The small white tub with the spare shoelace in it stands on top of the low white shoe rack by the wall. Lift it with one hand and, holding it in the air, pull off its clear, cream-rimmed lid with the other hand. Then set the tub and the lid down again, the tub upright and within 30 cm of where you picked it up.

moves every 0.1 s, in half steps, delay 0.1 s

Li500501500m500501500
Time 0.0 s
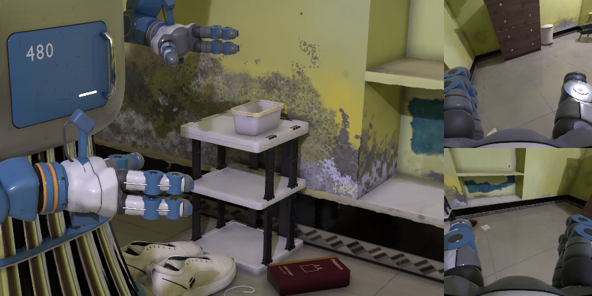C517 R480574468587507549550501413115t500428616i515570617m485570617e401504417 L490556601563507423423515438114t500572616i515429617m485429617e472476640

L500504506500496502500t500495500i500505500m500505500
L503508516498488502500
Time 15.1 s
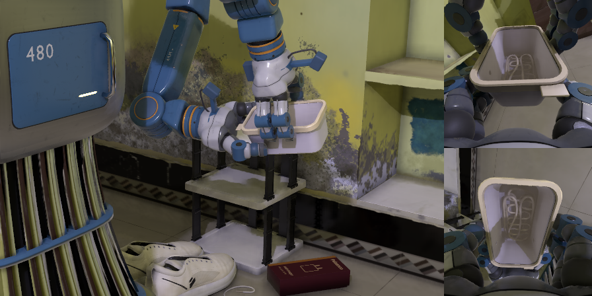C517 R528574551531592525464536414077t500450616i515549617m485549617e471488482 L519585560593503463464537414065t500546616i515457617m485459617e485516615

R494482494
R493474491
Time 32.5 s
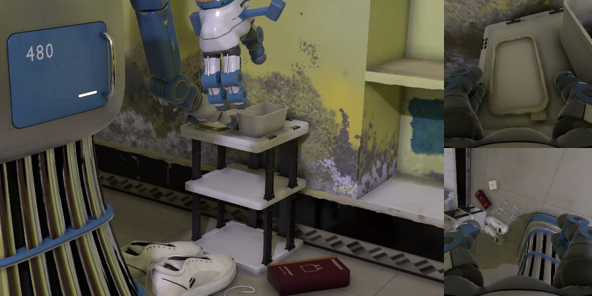C517 R509550513531592525464536414096t500440616i516558618m485559618e456466440 L497615701548552570577514437094t500560616i515446617m485440617e458519628

Lt500501500
L493498491
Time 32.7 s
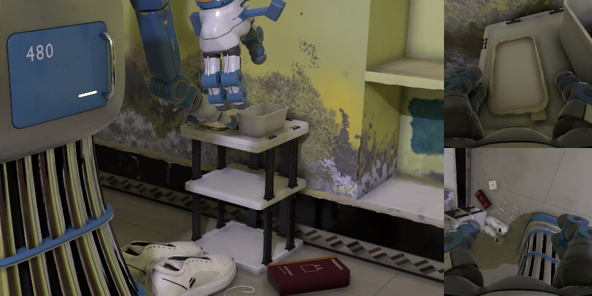C517 R509550513531592525464536414096t500440616i516558618m485559618e456466440 L497615701548552570577514437093t500560615i515446617m485443617e458519628

L484492479t500499500
L476482472
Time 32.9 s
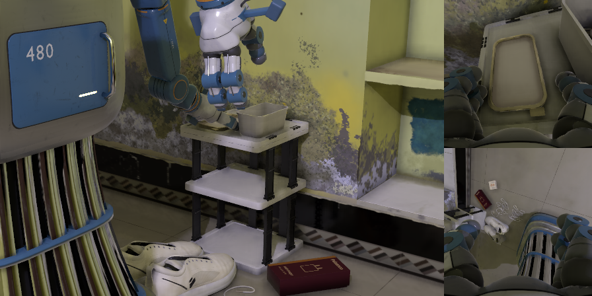C517 R509550513531592525464536414096t500440616i516558618m485559618e456466440 L496615699548552570576514437093t500561615i515446617m485444617e458518629

L469472464t500497500
L464458457t500497500
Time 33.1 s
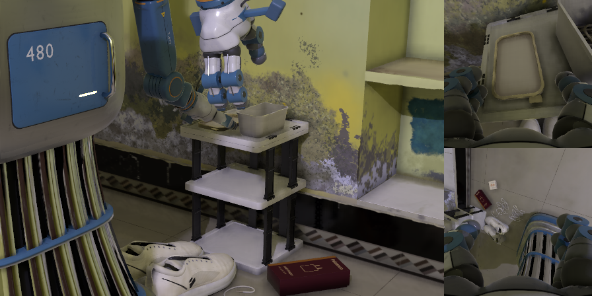C517 R509550513531592525464536414096t500440616i516558618m485559618e456466440 L493613695548552570576514437092t500560615i515446617m485444617e457513632

L462444451
L464440455e481428536
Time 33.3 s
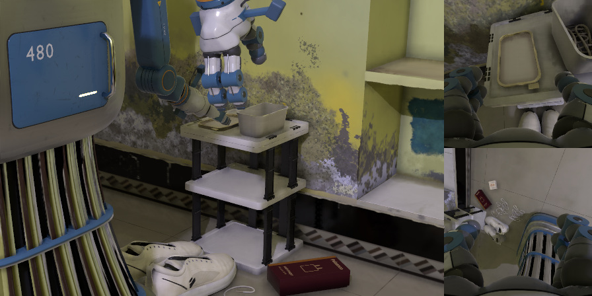C517 R509550513531592525464536414096t500440616i516558618m485559618e456466440 L489608690548552570576515437091t500558615i515446617m485444617e456506637

L471444460
L477452468
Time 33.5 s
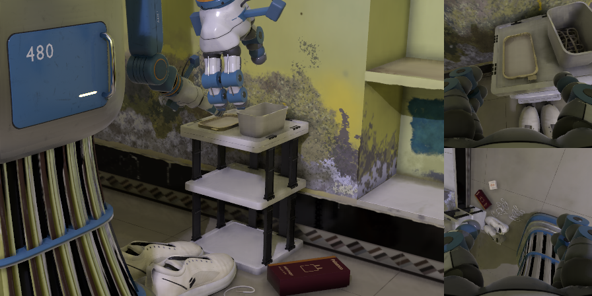C517 R509550513531592525464536414096t500440616i516558618m485559618e456466440 L485601685548552571577515437090t500558615i515446617m485444617e454497641

L482462475
L489478485
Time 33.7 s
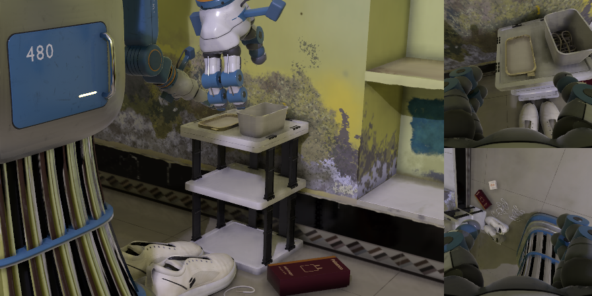C517 R509550513531592525464536414096t500440616i516558618m485559618e456466440 L482596682548552570576515437090t500557615i515446617m485444617e453492643

L496492494
hold
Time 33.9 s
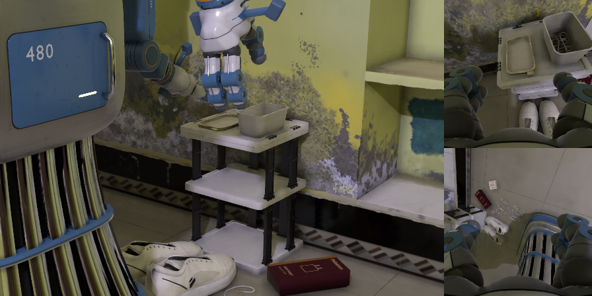C517 R509550513531592525464536414096t500440616i516558618m485559618e456466440 L482595680548552570576515437090t500557615i515446617m485444617e453489644

hold
hold
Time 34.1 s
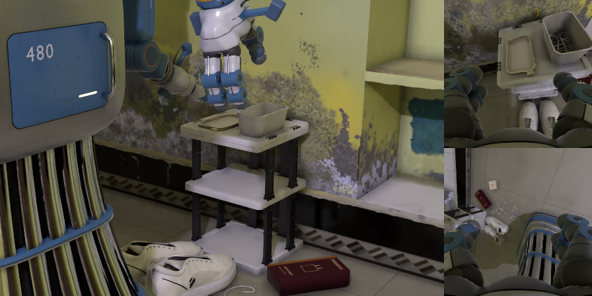C517 R509550513531592525464536414096t500440616i516558618m485559618e456466440 L482595680548552570576515437090t500557615i515446617m485444617e453489644

hold
hold
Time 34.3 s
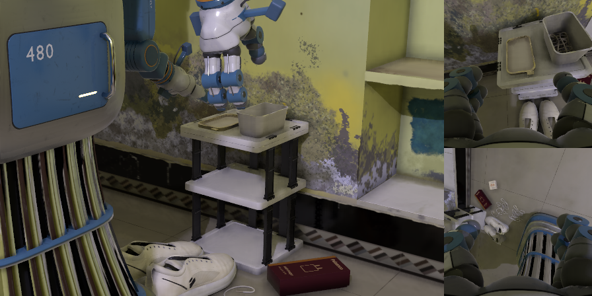C517 R509550513531592525464536414096t500440616i516558618m485559618e456466440 L481595680548552570576515437090t500557615i515446617m485444617e453489644

hold
hold
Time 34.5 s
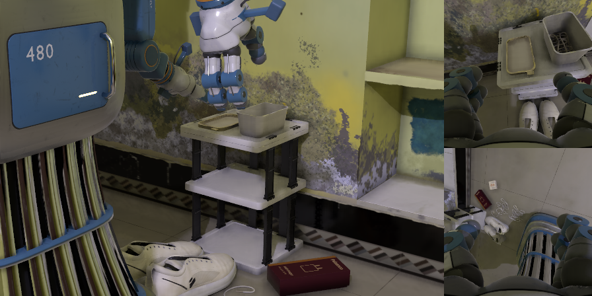C517 R509550513531592525464536414096t500440616i516558618m485559618e456466440 L482595680548552570576515437090t500557615i515446617m485444617e453489644

hold
hold
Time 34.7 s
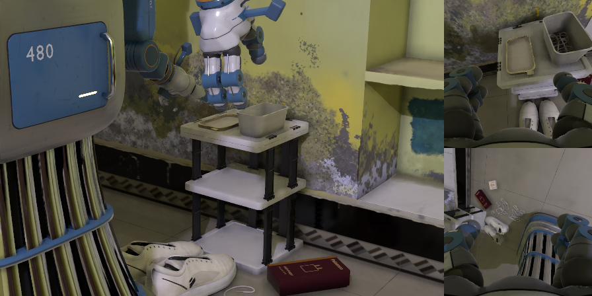C517 R509550513531592525464536414096t500440616i516558618m485559618e456466440 L482595680548552570576515437090t500557615i515446617m485444617e453489644

done
